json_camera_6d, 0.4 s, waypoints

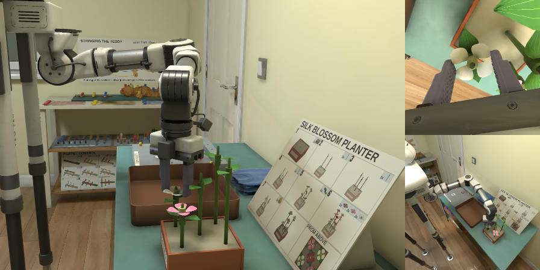R -58 117 860, -2 97 23, 84 14 -53, 47. Base. Camera 466, 2 -97 -23
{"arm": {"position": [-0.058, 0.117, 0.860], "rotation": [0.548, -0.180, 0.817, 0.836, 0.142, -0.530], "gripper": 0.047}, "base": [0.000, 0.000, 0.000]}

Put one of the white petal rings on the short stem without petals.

{"arm": {"position": [-0.058, 0.121, 0.861], "rotation": [0.548, -0.180, 0.817, 0.836, 0.142, -0.529], "gripper": 0.062}, "base": [0.000, 0.000, 0.000]}
